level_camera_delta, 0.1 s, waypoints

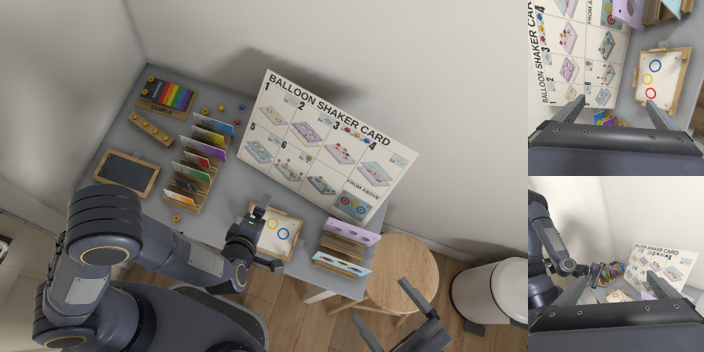R 253 779 42, -57 7 82, 82 10 56, 110. L 29 953 248, 33 63 70, -25 78 -58, 110. Base. Camera 1109, 4 94 35, 100 -4 0

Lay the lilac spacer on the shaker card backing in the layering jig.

R499500500500500500500 L514484483515499495500 B500500500
